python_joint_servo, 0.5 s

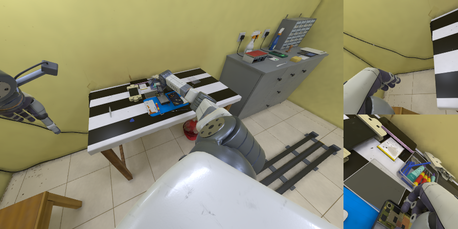R joints 38 54 -20 56 44 -58 16, 610 -641 15, -1 1 -100, 86 -51 -1, 16, tips 17 25 107, 17 68 108, 6 44 65, -10 42 57, -22 41 52. L joints 97 14 -78 95 62 -96 77, 562 -35 285, 0 0 -100, -100 0 0, 96, tips 15 12 123, 21 -106 124, 4 -106 125, -13 -107 122, -28 -104 102. Torso joints 577. Base. Camera 96 -66 570, 40 -57 -72, -82 -57 0
right.servo_j([0.665, 0.941, -0.341, 0.981, 0.776, -1.007, 0.286])
right.gripper.move(0.016)
right.move_thumb(0.017, 0.025, 0.107)
right.move_index(0.017, 0.068, 0.108)
right.move_middle(0.006, 0.044, 0.065)
right.move_ring(-0.010, 0.042, 0.057)
right.move_little(-0.022, 0.041, 0.052)
left.servo_j([1.701, 0.240, -1.361, 1.662, 1.077, -1.680, 1.341])
left.gripper.move(0.096)
left.move_thumb(0.015, 0.012, 0.123)
left.move_index(0.021, -0.106, 0.124)
left.move_middle(0.004, -0.106, 0.125)
left.move_ring(-0.013, -0.107, 0.122)
left.move_little(-0.028, -0.104, 0.102)
torso.move(0.577)
base.move(0.000, 0.000, 0.000)

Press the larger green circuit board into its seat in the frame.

right.servo_j([0.667, 0.941, -0.340, 0.974, 0.779, -1.004, 0.277])
right.gripper.move(0.013)
right.move_thumb(0.017, 0.029, 0.107)
right.move_index(0.018, 0.065, 0.108)
right.move_middle(0.006, 0.044, 0.073)
right.move_ring(-0.010, 0.040, 0.065)
right.move_little(-0.021, 0.039, 0.059)
